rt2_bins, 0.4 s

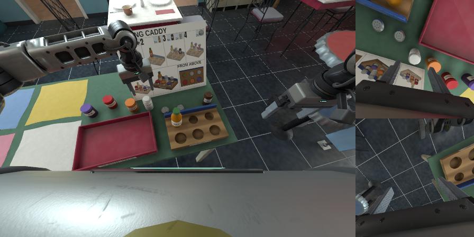R 300 -350 191, 0 0 -100, 0 100 0, 110. L 452 150 141, 0 0 -100, -36 93 0, 68. Base. Head 0 62. Camera 104 0 530, 47 0 -88, 0 -100 0

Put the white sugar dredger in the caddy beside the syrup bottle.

0 128 128 128 128 128 128 0 129 128 105 127 128 105 98 128 128 128 128 128
